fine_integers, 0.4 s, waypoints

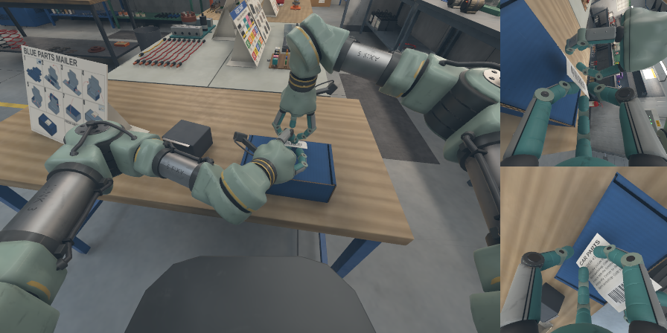R 590 -120 133, 18 -3 -98, -97 17 -18, 36, tips 0 -26 146, 22 13 146, -22 13 147. L 489 -105 157, 80 -53 -29, 34 -1 94, 16, tips 0 16 146, 14 -8 147, -14 -8 147. Base. Head 0 46. Camera 107 -1 490, 69 0 -72, 0 -100 0
59007,-12018,13297,-19402,23118,-2044,3562,0,-2580,14629,2209,1323,14640,-2245,1288,14659,48855,-10457,15678,15914,10488,5496,1600,0,1600,14629,1385,-836,14682,-1370,-793,14654,0,0,0,13,8029

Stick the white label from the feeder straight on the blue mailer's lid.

59010,-12027,13293,-19409,23125,-2050,3588,0,-2549,14614,2215,1339,14635,-2263,1215,14688,48892,-10377,15278,15920,10631,5484,1590,0,1532,14636,1355,-819,14676,-1371,-773,14660,12,1,2,11,8030
